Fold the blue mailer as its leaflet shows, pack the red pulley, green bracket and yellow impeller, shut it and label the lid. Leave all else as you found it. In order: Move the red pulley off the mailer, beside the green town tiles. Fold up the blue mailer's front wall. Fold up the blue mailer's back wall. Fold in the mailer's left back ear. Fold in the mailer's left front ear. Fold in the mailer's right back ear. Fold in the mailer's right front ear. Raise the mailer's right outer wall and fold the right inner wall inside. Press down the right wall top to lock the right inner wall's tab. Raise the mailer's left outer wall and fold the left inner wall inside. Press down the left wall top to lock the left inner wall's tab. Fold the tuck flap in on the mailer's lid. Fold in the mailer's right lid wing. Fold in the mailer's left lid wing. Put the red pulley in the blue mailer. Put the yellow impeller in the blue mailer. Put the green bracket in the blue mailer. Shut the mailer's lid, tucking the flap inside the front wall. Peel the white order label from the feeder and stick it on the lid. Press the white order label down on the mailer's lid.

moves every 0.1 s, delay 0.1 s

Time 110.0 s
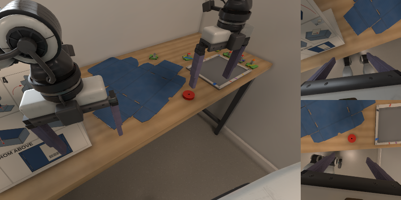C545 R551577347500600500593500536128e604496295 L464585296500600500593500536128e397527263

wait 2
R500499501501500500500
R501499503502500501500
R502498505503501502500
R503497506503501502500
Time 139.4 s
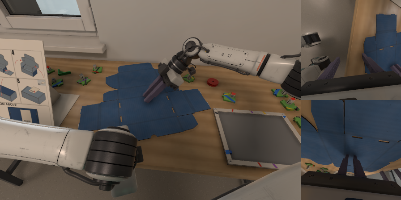C545 R494609355438577488521501402020e594550315 L482613294492594533480466592090e413537274

R491509466 L500500500
R491509466
R492509465
R492509464
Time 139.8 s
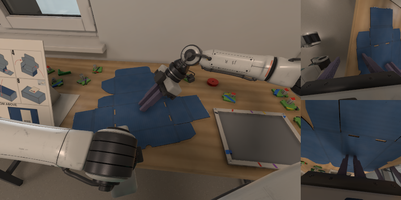C545 R490609341437577488520502402019e598550313 L482613294492594533480466592090e413537274

R491509465
R491509465
R491509465
R492509467
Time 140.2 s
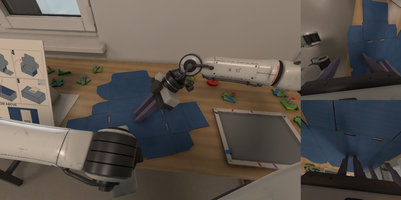C545 R487609330437577488521502402019e599550312 L482613294492594533480466592090e413537274

R495509477
hold
hold
hold
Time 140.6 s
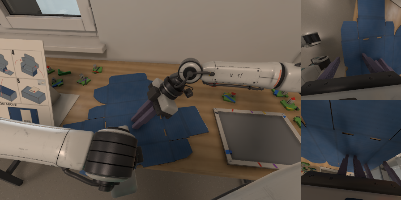C545 R486609326437577488521501402020e599550312 L482613294492594533480466592090e413537274

L494500506500501500500
L488500511500503500500
L487497512
L489493510500502500500
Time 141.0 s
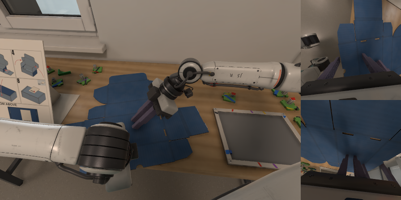C545 R486609326437577488521501402020e599550312 L478612297493594533482466592090e409537272

L494486508
L496480509501501500481
L498476512501500498500
L498475514500500496465
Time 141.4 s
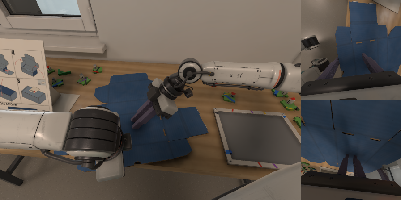C545 R486609326437577488521501402019e599550312 L477604300496594533484467593068e406533270

L497479517497501494500
L497487517492502491484
L497492515488501489500
L497496514487501489500
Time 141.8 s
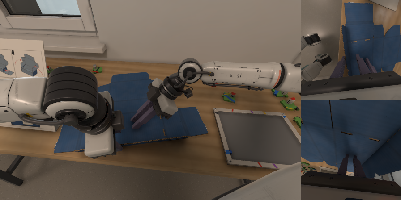C545 R486609326437577488521501402020e599550312 L476599306509598519482483597042e400533266

L496500519491501490500
L494503525497501492500
L493509527500500496500
L494513526501499499497
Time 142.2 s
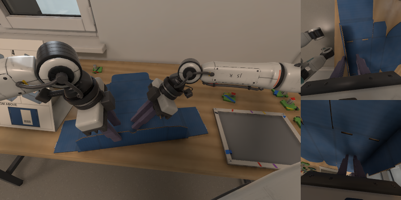C545 R486609326437577488521501402020e599550312 L474600316519597513482490598042e398537265

L496511516
L498506507501500501500
hold
hold
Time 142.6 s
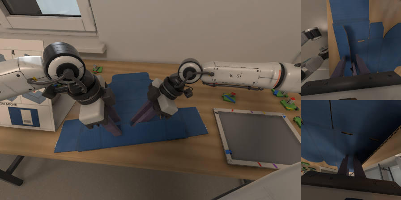C545 R486609326437577488521501402020e599550312 L474602318519597513483490598040e400538266

hold
hold
R512493507499501498500 L499502494501501500460
R522478519499502498500 L500501486
R525464529500504500500 L501501480500502501500
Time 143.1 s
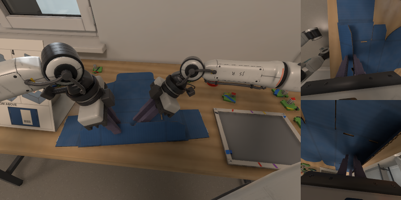C545 R490604329438578488519500402020e602548310 L474600315519597514483489598015e398537264

R526464529500504500540 L501506476500503501500
R528467527500504500500 L501509477
R528472523499504499500 L501511480500500500500
R522483515493505498500 L500510486e497500498
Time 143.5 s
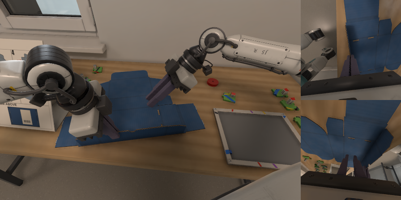C545 R502590340437578492513500401021e608543306 L474598307520597515487487598003e394537262

R514491506486505498500 L501509488
R511495502483506498500 L503505484497499496500
R511496501483506498500 L507501476498497492500
R511496500483506498500 L509497473499496488500
